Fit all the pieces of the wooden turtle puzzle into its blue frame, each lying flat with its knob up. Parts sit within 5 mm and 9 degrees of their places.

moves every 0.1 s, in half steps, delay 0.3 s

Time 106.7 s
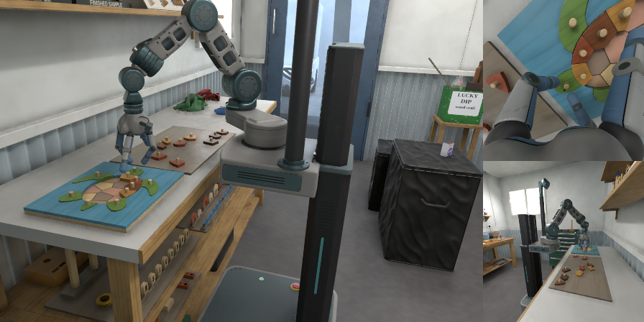C521 R414607533500600500400500508027t500478658i624500639m500523658r376500639e464495555

R549500597500524498500
R549500595500524498500
R547500595502524500500
R547500595502524500500
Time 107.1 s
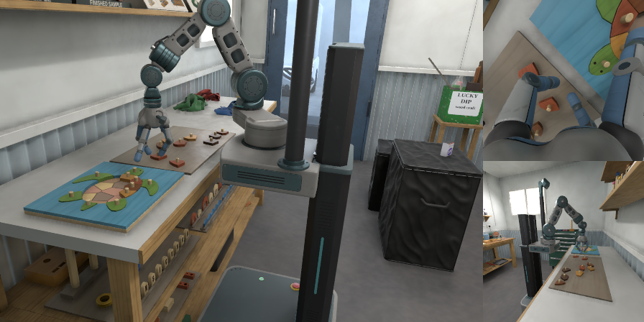C521 R426607556499600499404499528027t500478658i624500639m500523658r376500638e477490568

R549498595500524498500
R549500597500522498500
R547500597502522500500e541506535
R547500595502524500500
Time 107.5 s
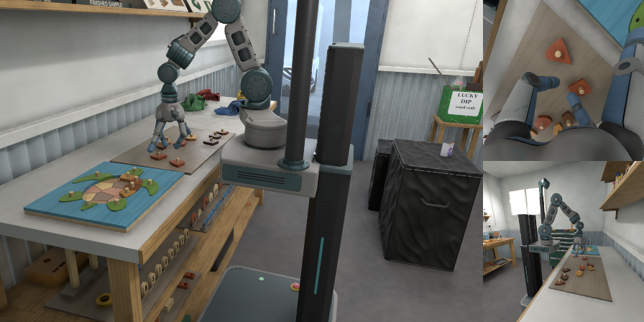C521 R435607574499600500410500543027t500478658i624500639m500523658r376500638e484489574

R549498595500524500500
R547500595500524500500
R547500595502524500500
R549500595502524498500
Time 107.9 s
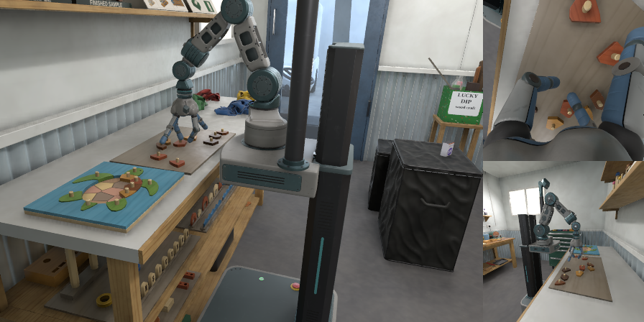C521 R447607597500600500420500559027t500478658i624500639m500523658r376500638e495489584

R549500595500524498500
R547500597500524500500
R549500597502524500500
R549500595502524500500
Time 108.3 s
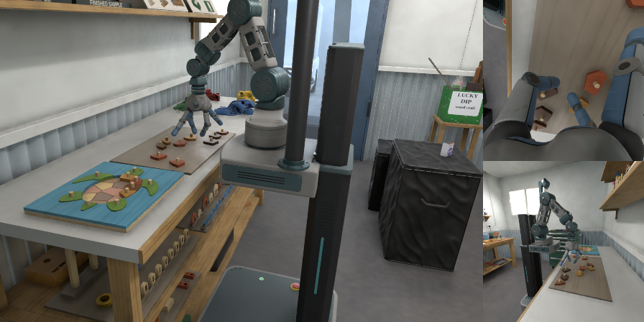C521 R457607618500600500431500573027t500478658i624500639m500523658r376500638e500490592

R547500593502522500500
R545500591502522500500
R540500581500520500500e517524540
R532502565500516500500
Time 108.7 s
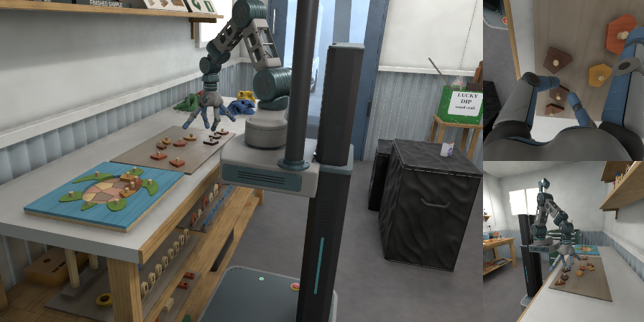C521 R466607636500600500444500583027t500478658i624500639m500523658r376500638e503493598

R525504549502512500500
R513508528502508500500
R506512514
R504516506
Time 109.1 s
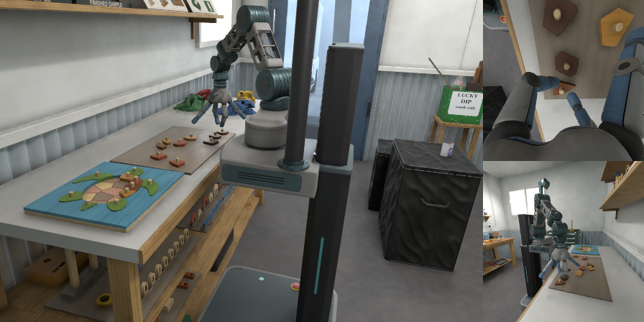C521 R476607655500600499457500590027t500478658i624500639m500523658r376500638e507498608

R500516502
R498510500
hold
hold
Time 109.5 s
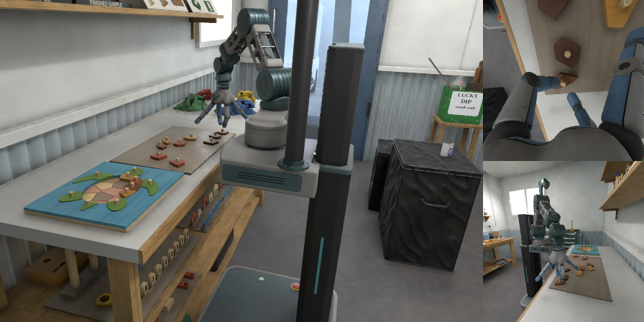C521 R477610658500600500460500591027t500478658i624500639m500523658r376500638e507499610

hold
hold
R500516498t500506500m500494500
R502528498
R500524500t500506499m500494499
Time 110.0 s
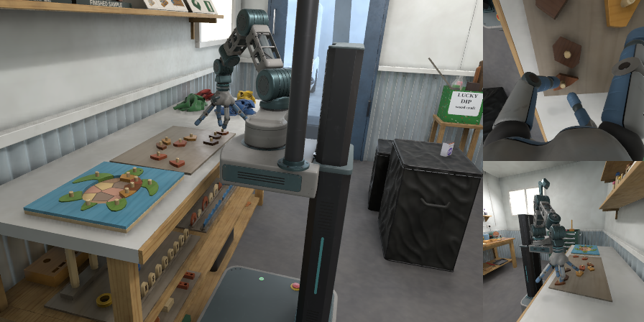C521 R477611658500600500459500591027t500478658i624500639m500523658r376500638e506500611

R500510500t500505499m500494499
Rt500508496i499500501m500488494r501500501
R500500500t500502500i501500499m500497500r500500499
Rt500508496i499500501m500487493r501500501
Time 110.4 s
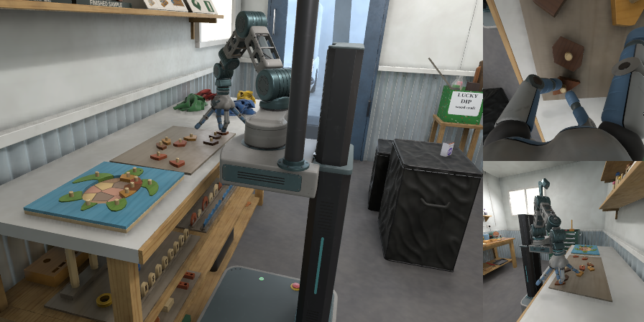C521 R477615658500600500459500591015t500484658i624500639m500518658r376500638e505501612

R500498500t500515491i496500504m500478486r505500504
R500486500t500519488i493500506m500472481r507500506
R500474498t500516490i493500506m500475484
R496464492i493500506m500474483r507500505
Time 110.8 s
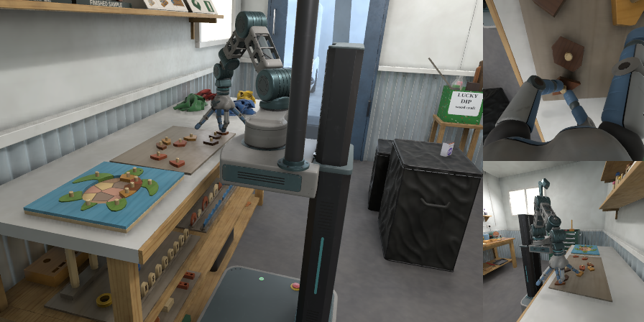C521 R477616658500600500459500591007t500487656i623500639m500513656r377500639e505501612

R489460482500498498500t500517490i493500505m500473482r507500505
R475466461500496498500i494500505r507500505
R464476441500494500500i495500504r507500505
R454486421498492500500i494500504r507500505
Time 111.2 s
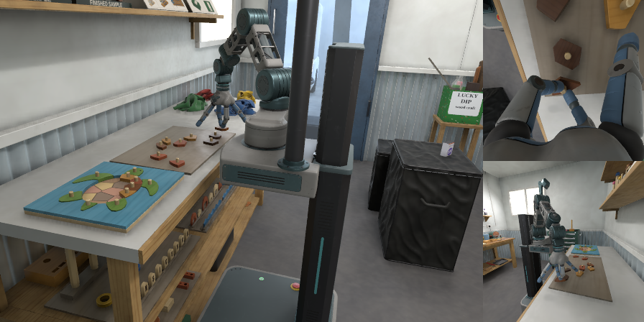C521 R476608656500600500459500591005t500488656i614500646m500513656r386500646e506498608

R447492408498490500500i498500502r507500504
R443498402500490500500r507500504e485484456
R443500400500490500500
R445500402498490500500t500516490r505500503
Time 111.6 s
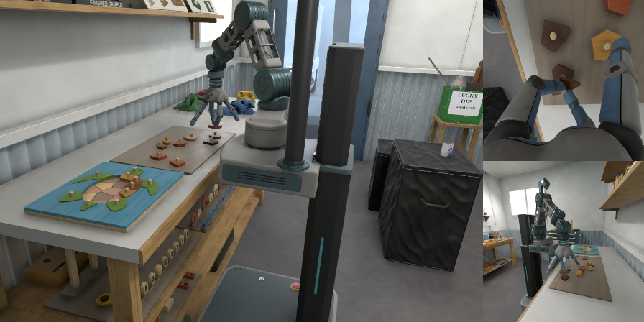C521 R467605640500600500454500589005t500488656i608500651m500513656r394500652e503493599

R441500402498488500500
R443500402500488500500
R445498402500490500500
R443498402498490500500
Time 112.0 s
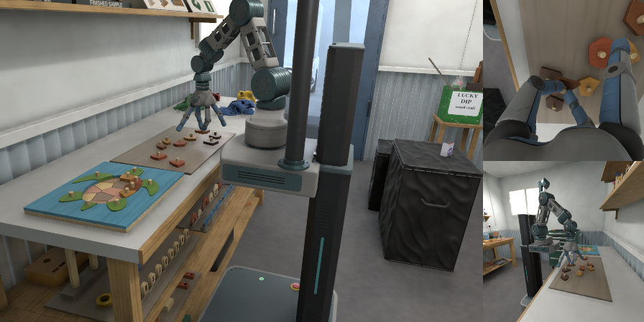C521 R456605622500600500448500585005t500488655i609500650m500513656r399500655e500490592

R441500402498490500500t500517490m500473481r499500499
R443500402498490500500
R443500402500490500500r500500499
R443500404500490502500r502500501e463508467
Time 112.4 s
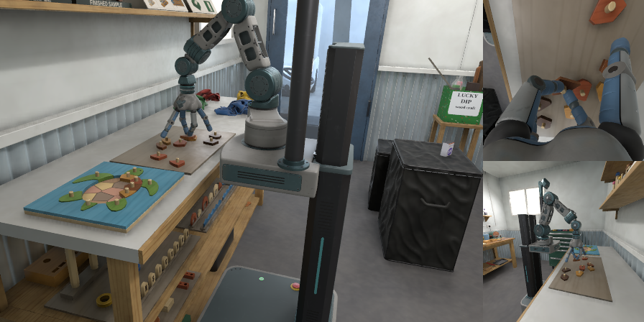C521 R444605601500600500441500581005t500488655i609500650m500513656r401500656e493489584

R443500402498490502500
R445500402498490500500
R443500402500488500500
R443500402500488500500
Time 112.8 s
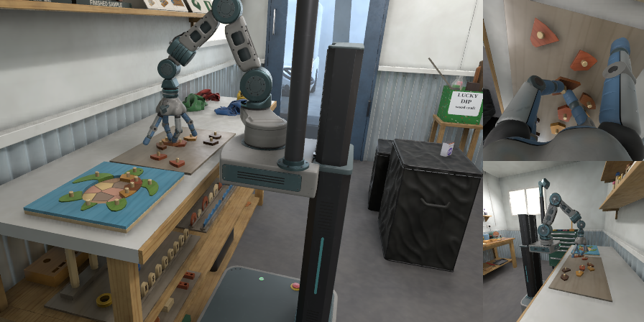C521 R431605580500600500436500577005t500488655i609500650m500513656r401500655e484489577

R445500402500490500500
R443500402498490502500
R443500402498490502500
R443498404500490500500
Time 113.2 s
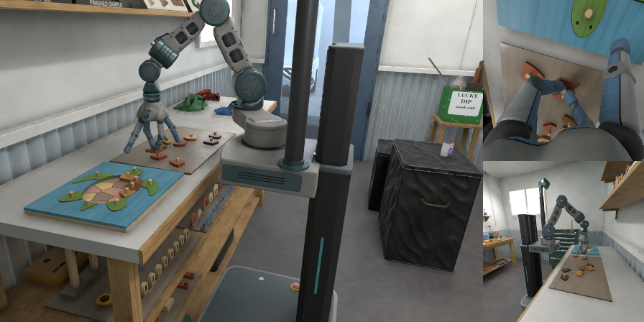C521 R418605556501600501429500571005t500488655i609500650m500513656r402500656e470492565

R445500404500490500500
R447500408500490502500e455528451
R452500419500492502500e461526455
R462502435498492500500
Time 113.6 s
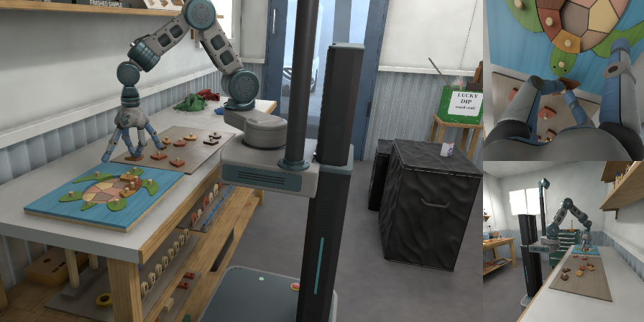C521 R407605537501600500425500566005t500488655i609500650m500513656r402500656e461494557

R471508449498494500500
R483512470
R492516486
R496520496
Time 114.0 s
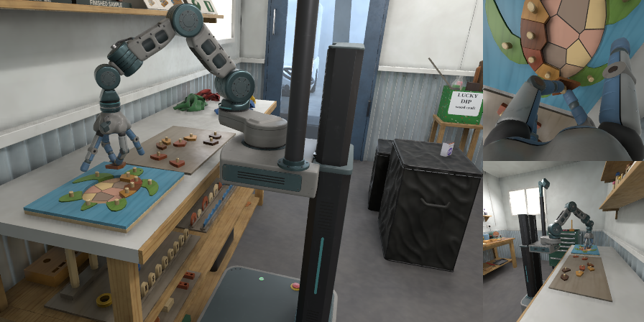C521 R397605521501600500421501561005t500488655i609500650m500513656r402500656e452499547

R498520500
R500512502
hold
hold
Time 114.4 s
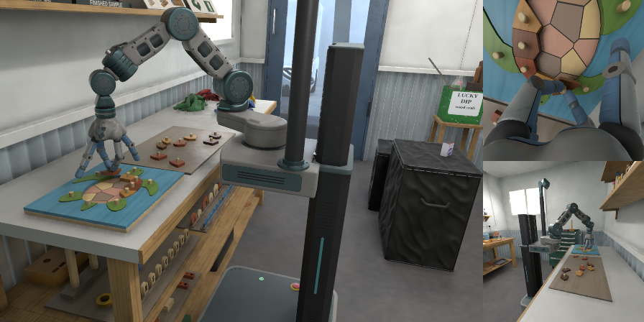C521 R396609518501600500420500561005t500488655i609500650m500513656r402500656e448502544

R500500500
R500500500500498502500
R500504500500490502500
R500506500500486500500
R500506500500490500500
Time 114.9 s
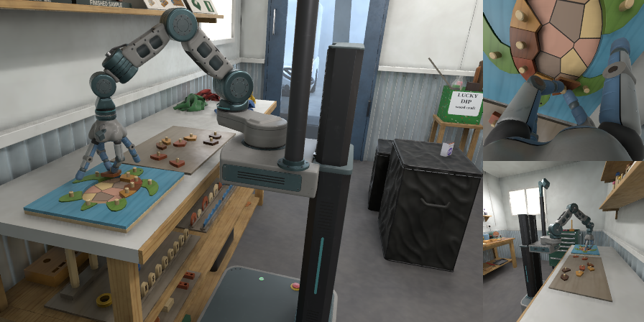C521 R396610518500600500420500561005t500488655i609500650m500513656r402500656e448502544

R500506500
R502508500
R500510500
R500512500
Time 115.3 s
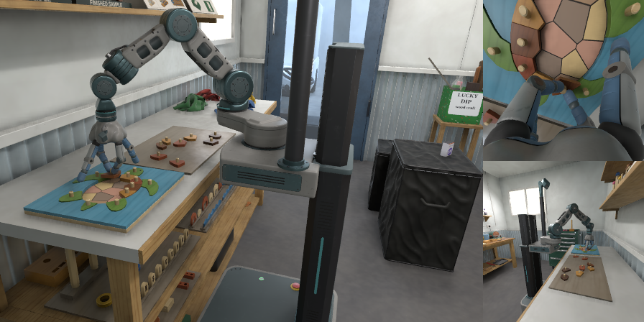C521 R395611518500600500416500554005t500488655i609500650m500513656r402500656e448503543

R500512500
R500510502
R500506502
hold
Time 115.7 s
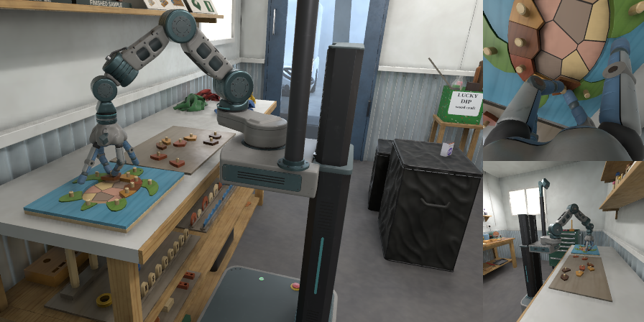C521 R396614518499600500416500554005t500488655i609500650m500513656r402500656e447504543

Rm500472480
hold
hold
Rt500509495m500485491
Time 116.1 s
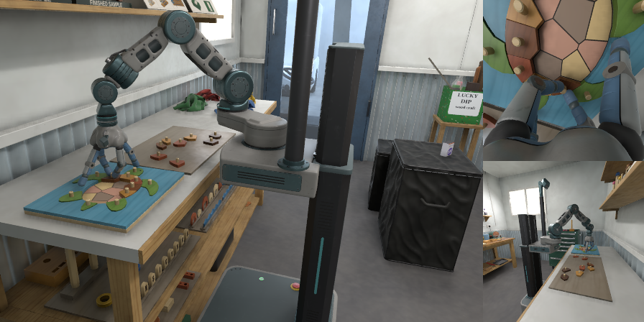C521 R396615518499600500416500554005t500488655i609500650m500512656r402500656e447504543

Rt500501500m500501500
Rt500498500m500502500
Rt500496500m500504500
Rt500493500i504500497m500506500r492500496
Rt500491501i507500495m500508501r485500491
Rt500494501m500505501r482500488
Rt500497501i506500495m500503501r483500488
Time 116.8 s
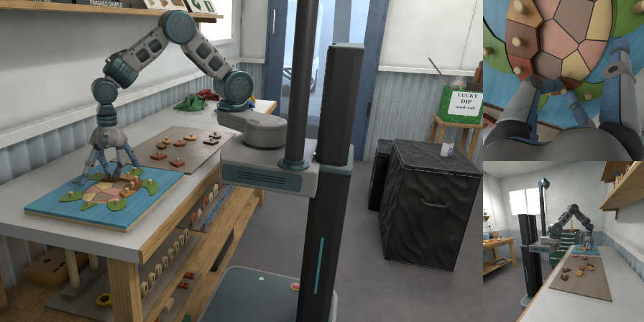C521 R396615518499600500416500554012t500485656i609500650m500516656r402500656e447504543

R498494500i506500495r487500491
R500480500i506500495m500502501r492500494
R502472504i506500494m500501500r495500496
R506472512i505500495
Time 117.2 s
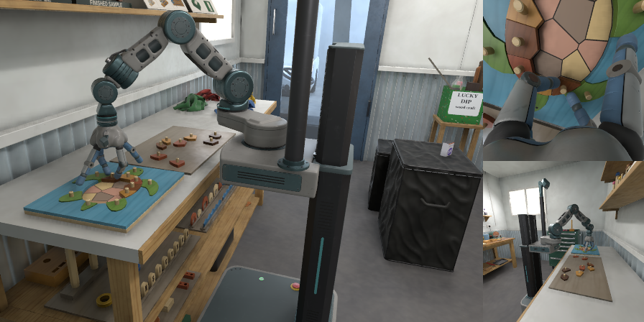C521 R396615518499600500416500554025t500478657i616500645m500521657r383500644e447504543

R511478528500502500500r498500498
R521484549
R528488569500504500500i501500499
R534492585
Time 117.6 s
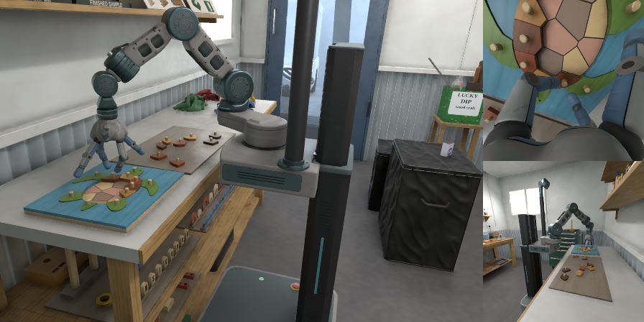C521 R397609521499600500416500555026t500478657i623500639m500522657r377500639e450501546

R539498593500504498500
R541500595500506498500
R539500595502506500500
R539500597502506500500e543492549
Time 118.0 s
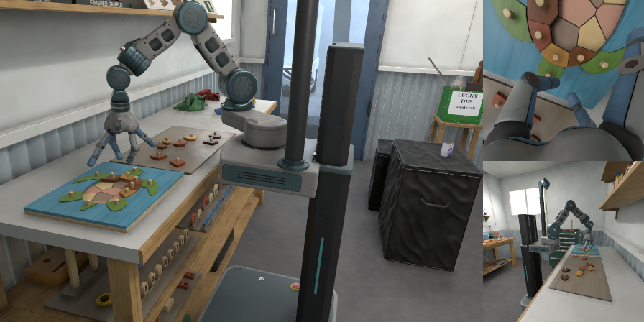C521 R404607538499600499418500557026t500478657i624500638m500523657r376500638e458496556

R539500597500506498500
R539500597500506498500
R539500595
R539500595500504500500
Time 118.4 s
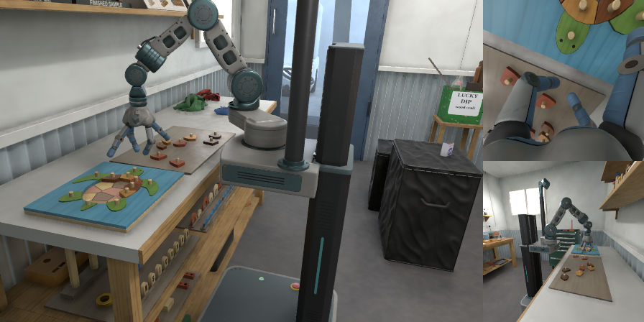C521 R411607556499600500420499560026t500478657i624500638m500523657r376500638e464494564

R539500595500506500500
R539498595502506500500
R539500595502506498500
R539500595500506498500
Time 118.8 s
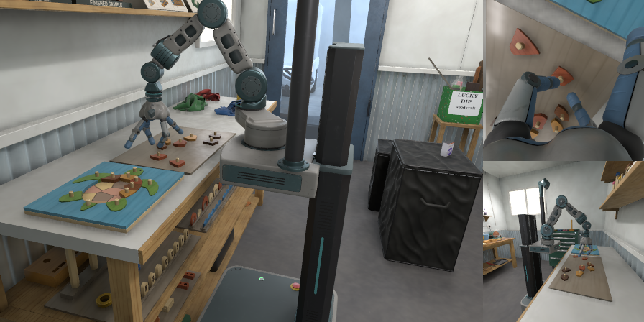C521 R420607577499600499422500563026t500478657i624500638m500523657r376500638e472493574

R539500597500506500500
R539500595502506500500
R539500595502506500500e529510541
R539500595500504500500
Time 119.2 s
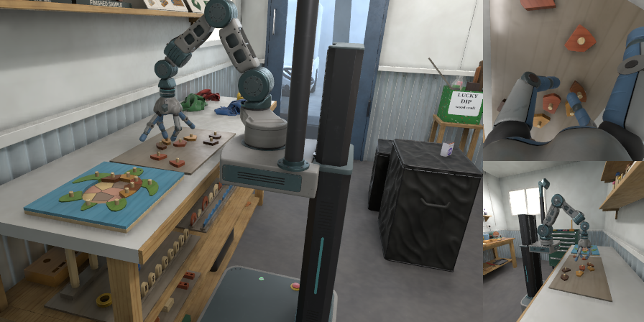C521 R429607600500600500425500566026t500478657i624500638m500523657r376500638e480493585

R539500593500504500500
R536500587500506500500
R528502573
R524504557502504500500
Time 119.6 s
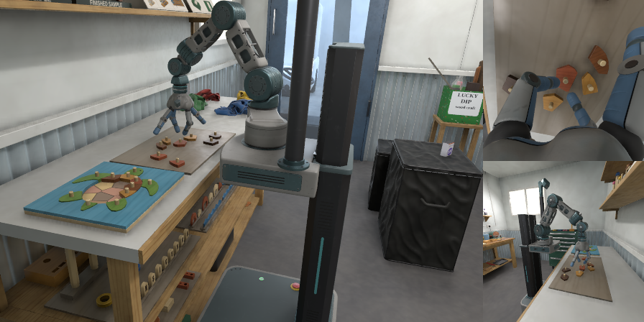C521 R437607619500600500427500569026t500478657i624500638m500523657r376500638e485494591

R515506538
R507510520
R504514508
R502516504
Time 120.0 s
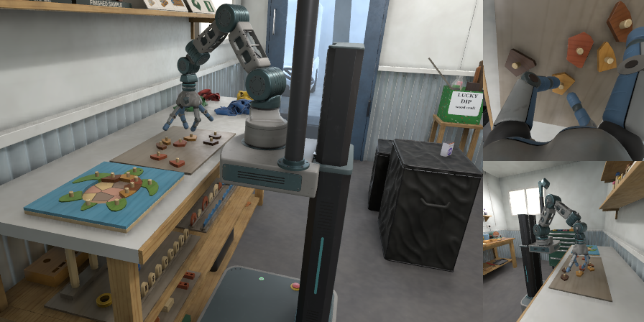C521 R443608634500600500430500571026t500478657i624500638m500523657r376500638e488497600

R500512500
R500506500
hold
hold
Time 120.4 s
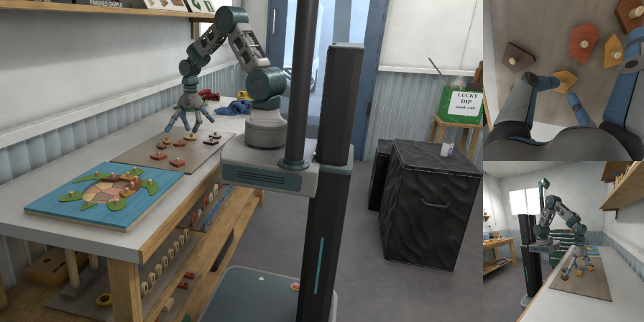C521 R444611635500600500430500571026t500478657i624500638m500523657r376500638e487498601

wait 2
R500516498t500504500m500496500
R500528498
R500524500t500504500m500496500
R500510500t500504500m500496500
